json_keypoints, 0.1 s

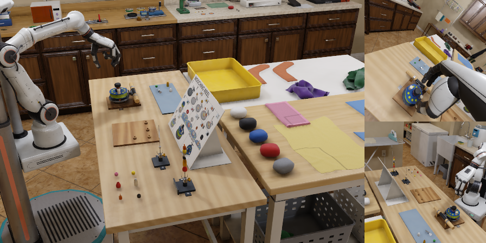R 452 106 242, 0 1 -100, 99 -13 0, 60, tips 22 26 176, 34 107 178, 9 107 178, -14 57 93, -30 56 85. Base. Camera -268 -1876 999, 46 75 -48, 85 -53 -2
{"arm": {"points": [452.3, 105.4, 361.6, 412.4, 111.6, 241.8, 491.4, 101.0, 241.5], "thumb": [21.6, 26.0, 176.3], "index": [34.0, 107.3, 178.1], "middle": [8.5, 106.7, 177.6], "ring": [-14.4, 57.3, 93.5], "little": [-30.3, 55.6, 84.8]}, "base": [0.0, 0.0, 0.000]}

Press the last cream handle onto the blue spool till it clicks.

{"done": true}
